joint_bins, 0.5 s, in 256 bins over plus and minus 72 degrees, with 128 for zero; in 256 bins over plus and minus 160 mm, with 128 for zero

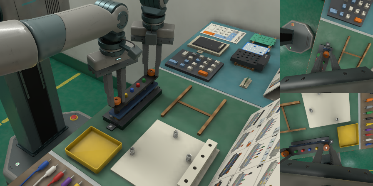R joints 103 30 -98 118 -82 83 -73, 505 -94 95, 0 0 -100, -34 -94 0, 25. L joints 114 27 -113 117 -76 71 17, 513 90 95, 0 0 -100, 92 40 0, 26. Torso joints 597. Base. Camera 904 -568 622, -43 65 -63, 83 56 0

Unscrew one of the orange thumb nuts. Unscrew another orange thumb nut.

124 129 133 128 126 132 24 0 137 124 117 128 133 117 230 0 128 128 128 128
